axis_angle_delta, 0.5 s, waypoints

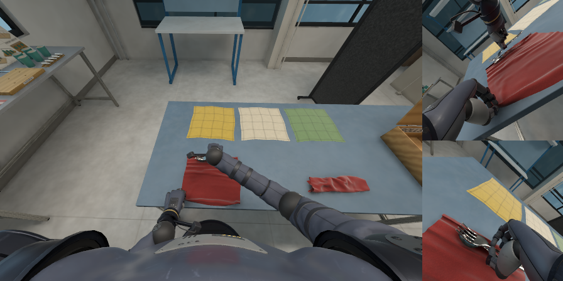R 498 -3 36, 0 0 -100, 100 -3 0, 0, tips 18 37 106, 19 52 108, 7 44 65, -10 42 58, -22 41 53. L 283 132 19, 21 0 -98, -98 2 -21, 0, tips 15 -43 122, 21 -56 125, 4 -55 124, -13 -52 122, -28 -54 109. Base. Head 0 54. Camera 123 0 716, 58 0 -81, 0 -100 0

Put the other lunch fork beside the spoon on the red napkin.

right position: 0.2 0.2 -0.4; rotation: 0.69 -0.73 -0.03 0.2; thumb: 0.1 0.5 -0.2; index: 0.0 -0.4 -0.2; middle: 0.0 0.0 -0.1; ring: 0.0 0.0 0.0; little: 0.0 0.0 0.0
left position: 0.1 0.0 0.1; rotation: 0.22 -0.97 -0.05 0.3; thumb: 0.0 -0.6 -0.2; index: 0.0 0.6 -0.2; middle: 0.0 0.1 -0.1; ring: 0.0 -0.1 0.0; little: 0.0 -0.1 0.0
base: 0.0 0.0 0.0
head: -0.1 0.0
